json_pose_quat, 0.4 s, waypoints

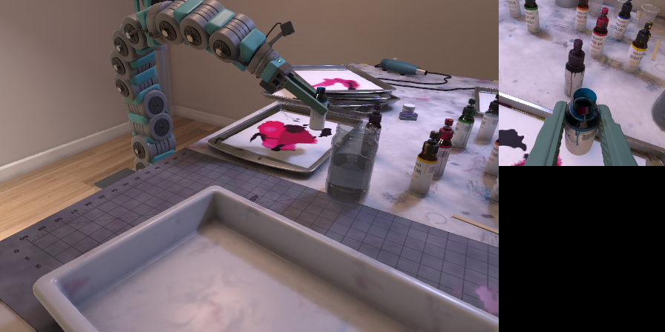R 617 -45 958, 83 19 -52, 25 -97 4, 30. Camera 854 -719 1178, -46 76 -46, 85 53 2
{"arm": {"position": [0.617, -0.045, 0.958], "rotation": [0.044, -0.864, -0.118, -0.487], "gripper": 0.030}}

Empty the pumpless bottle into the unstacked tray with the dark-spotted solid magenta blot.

{"arm": {"position": [0.606, -0.048, 0.949], "rotation": [-0.037, -0.838, -0.223, -0.497], "gripper": 0.026}}
